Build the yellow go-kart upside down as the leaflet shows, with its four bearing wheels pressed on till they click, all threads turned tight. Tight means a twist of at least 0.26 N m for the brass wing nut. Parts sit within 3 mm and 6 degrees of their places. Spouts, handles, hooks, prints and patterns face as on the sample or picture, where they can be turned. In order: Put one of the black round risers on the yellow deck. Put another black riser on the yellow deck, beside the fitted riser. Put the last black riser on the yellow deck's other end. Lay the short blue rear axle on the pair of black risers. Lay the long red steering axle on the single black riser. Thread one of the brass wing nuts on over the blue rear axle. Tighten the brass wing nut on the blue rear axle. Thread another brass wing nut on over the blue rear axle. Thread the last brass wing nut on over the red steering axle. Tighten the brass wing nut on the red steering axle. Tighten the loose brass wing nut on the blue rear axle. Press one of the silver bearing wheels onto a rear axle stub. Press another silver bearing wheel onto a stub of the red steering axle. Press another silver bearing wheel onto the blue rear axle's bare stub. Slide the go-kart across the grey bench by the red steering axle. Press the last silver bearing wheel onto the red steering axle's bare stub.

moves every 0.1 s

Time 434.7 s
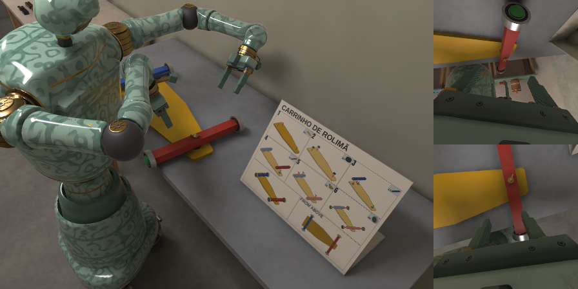C542 R460675468525596516555500416062e451627388 L511669506454568442553469421097e474631575

hold
hold
hold
R499500501
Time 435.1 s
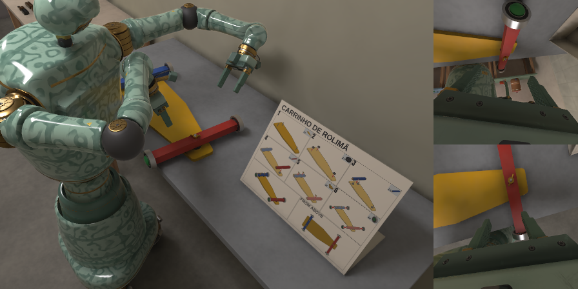C542 R460675468525596516555500416062e451626388 L511669506454567442553469421097e474631575

hold
hold
hold
hold
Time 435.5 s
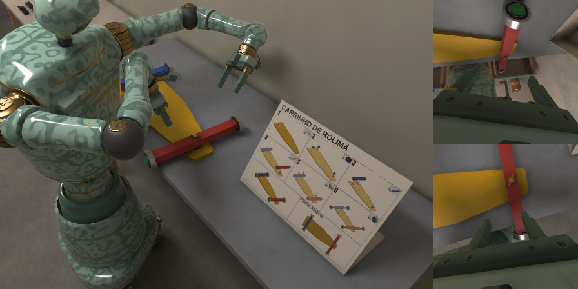C542 R460675469525596516555500416062e451626388 L511669506454567442553469421097e474631575

hold
hold
hold
hold
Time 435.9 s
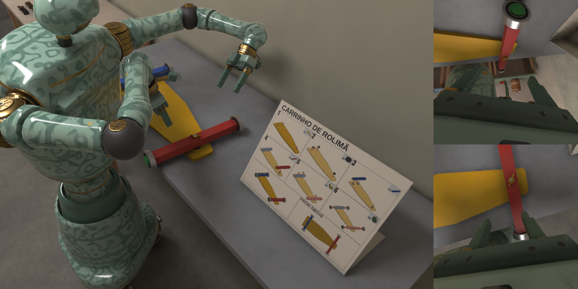C542 R460675469525596516555500416062e451626388 L511669506454567442553469421097e474631575

done
